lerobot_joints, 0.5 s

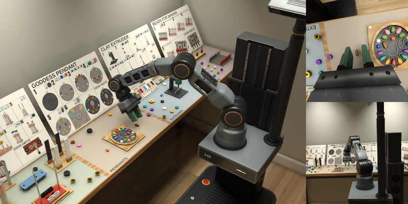R joints 67 43 76 12 94 17, 270 -402 838, -2 57 -82, 100 5 1, 27. Torso joints 359. Base. Camera 1348 519 1879, -66 -50 -56, -60 80 0
{"j1.pos": 67.2, "j2.pos": 43.4, "j3.pos": 75.9, "j4.pos": 11.6, "j5.pos": 93.9, "j6.pos": 17.2, "grip.pos": 28, "t1.pos": 358.8, "forward.pos": 0.0, "left.pos": 0.0, "turn_left.pos": 0.0}

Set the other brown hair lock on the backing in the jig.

{"j1.pos": 67.8, "j2.pos": 44.4, "j3.pos": 76.8, "j4.pos": 11.0, "j5.pos": 91.9, "j6.pos": 16.7, "grip.pos": 28, "t1.pos": 358.8, "forward.pos": 0.1, "left.pos": 0.0, "turn_left.pos": 0.0}
